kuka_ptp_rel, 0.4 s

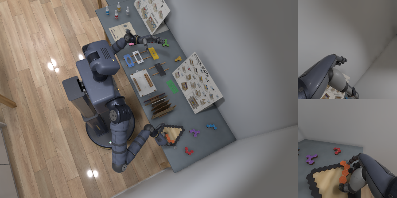R joints -38 48 -1 128 -16 -77 143, 349 -446 861, 60 -2 -80, -3 -100 0, 45, tips 15 6 124, 15 88 125, 7 45 63, -10 43 56, -22 41 51. L joints 5 21 7 126 88 -42 34, 480 138 1208, 13 -99 7, -94 -15 -32, 96, tips 15 12 123, 21 -106 124, 4 -106 125, -13 -107 122, -28 -104 102. Torso joints 762. Base. Camera 1 -520 2351, 22 27 -94, 90 -44 9

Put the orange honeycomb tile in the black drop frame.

R: PTP_REL {A1 -0.67, A2 -1.43, A3 -1.52, A4 -1.89, A5 -2.84, A6 2.54, A7 1.02}
R: GRIP(29.5)
L: PTP_REL {A1 -0.03, A2 0.03, A3 0.06, A4 0.09, A5 0.01, A6 -0.01, A7 0.07}
